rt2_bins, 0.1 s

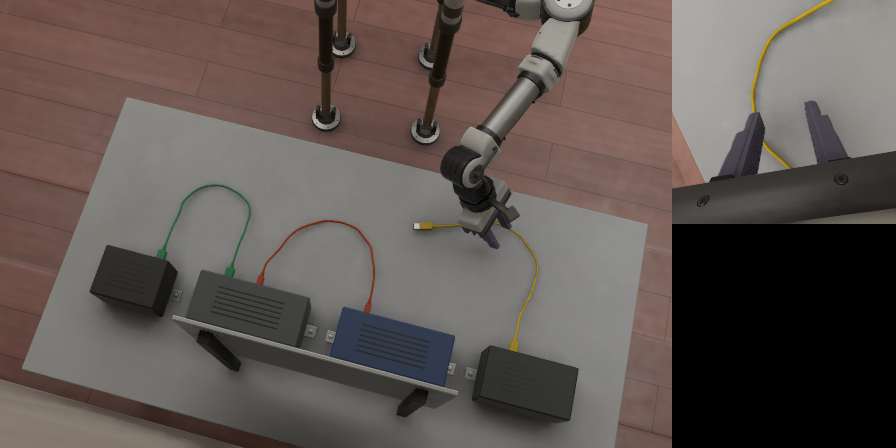R 716 298 38, 24 49 -84, 91 -41 2, 40. Base. Camera 1203 46 1509, -30 -5 -95, -15 99 -1

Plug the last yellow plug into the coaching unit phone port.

0 128 127 131 128 128 117 163 128 128 128
